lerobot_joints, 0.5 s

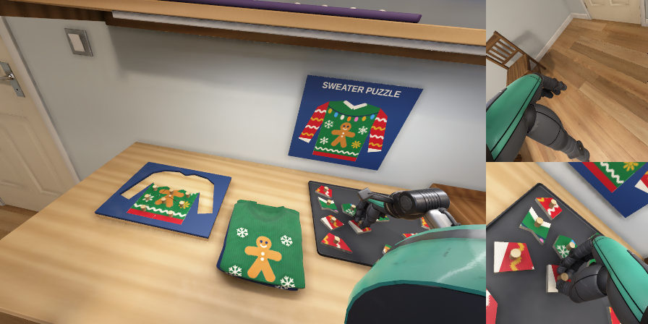R joints -34 29 60 118 42 -70 18, 257 -615 29, 0 0 -100, 71 -71 0, 6, tips 15 34 125, 24 56 126, 7 56 126, -10 40 66, -21 39 60. L joints -16 36 65 132 54 -99 8, 300 520 166, 1 -1 -100, -91 -41 0, 96, tips 15 12 123, 21 -106 124, 4 -106 125, -13 -107 122, -28 -104 102. Torso joints 225. Base. Head -34 27. Camera 141 -51 494, 66 -50 -56, -55 -83 8
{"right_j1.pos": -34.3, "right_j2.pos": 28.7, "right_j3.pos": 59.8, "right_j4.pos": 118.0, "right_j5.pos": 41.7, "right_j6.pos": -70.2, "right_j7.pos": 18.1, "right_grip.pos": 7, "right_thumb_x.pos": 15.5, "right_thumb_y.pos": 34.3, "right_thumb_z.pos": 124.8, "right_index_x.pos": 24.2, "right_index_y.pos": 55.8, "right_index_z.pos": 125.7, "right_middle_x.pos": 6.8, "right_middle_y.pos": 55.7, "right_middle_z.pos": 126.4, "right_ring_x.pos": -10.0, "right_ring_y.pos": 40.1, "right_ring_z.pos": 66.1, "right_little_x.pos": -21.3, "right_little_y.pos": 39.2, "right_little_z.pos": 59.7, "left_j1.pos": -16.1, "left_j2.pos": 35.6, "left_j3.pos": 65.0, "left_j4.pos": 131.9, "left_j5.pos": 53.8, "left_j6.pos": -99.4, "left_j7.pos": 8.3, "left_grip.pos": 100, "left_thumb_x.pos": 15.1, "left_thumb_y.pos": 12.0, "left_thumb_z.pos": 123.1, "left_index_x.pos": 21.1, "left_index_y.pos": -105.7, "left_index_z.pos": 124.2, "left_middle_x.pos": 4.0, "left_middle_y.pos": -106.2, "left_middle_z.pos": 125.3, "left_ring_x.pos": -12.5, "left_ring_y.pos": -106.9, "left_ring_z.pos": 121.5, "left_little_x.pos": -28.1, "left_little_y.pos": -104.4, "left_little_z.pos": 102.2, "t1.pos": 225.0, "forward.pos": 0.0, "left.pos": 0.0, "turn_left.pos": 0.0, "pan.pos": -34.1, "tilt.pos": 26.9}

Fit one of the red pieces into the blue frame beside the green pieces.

{"right_j1.pos": -34.4, "right_j2.pos": 29.8, "right_j3.pos": 61.9, "right_j4.pos": 119.4, "right_j5.pos": 43.0, "right_j6.pos": -72.9, "right_j7.pos": 18.6, "right_grip.pos": 0, "right_thumb_x.pos": 15.4, "right_thumb_y.pos": 39.1, "right_thumb_z.pos": 122.9, "right_index_x.pos": 23.3, "right_index_y.pos": 54.3, "right_index_z.pos": 124.8, "right_middle_x.pos": 5.8, "right_middle_y.pos": 51.8, "right_middle_z.pos": 124.3, "right_ring_x.pos": -10.0, "right_ring_y.pos": 40.1, "right_ring_z.pos": 63.1, "right_little_x.pos": -21.4, "right_little_y.pos": 39.2, "right_little_z.pos": 57.1, "left_j1.pos": -16.1, "left_j2.pos": 35.6, "left_j3.pos": 65.1, "left_j4.pos": 131.9, "left_j5.pos": 53.8, "left_j6.pos": -99.4, "left_j7.pos": 8.3, "left_grip.pos": 100, "left_thumb_x.pos": 15.1, "left_thumb_y.pos": 12.0, "left_thumb_z.pos": 123.1, "left_index_x.pos": 21.1, "left_index_y.pos": -105.7, "left_index_z.pos": 124.2, "left_middle_x.pos": 4.0, "left_middle_y.pos": -106.2, "left_middle_z.pos": 125.3, "left_ring_x.pos": -12.5, "left_ring_y.pos": -106.9, "left_ring_z.pos": 121.5, "left_little_x.pos": -28.1, "left_little_y.pos": -104.4, "left_little_z.pos": 102.2, "t1.pos": 225.0, "forward.pos": 0.0, "left.pos": 0.0, "turn_left.pos": 0.0, "pan.pos": -34.1, "tilt.pos": 26.9}
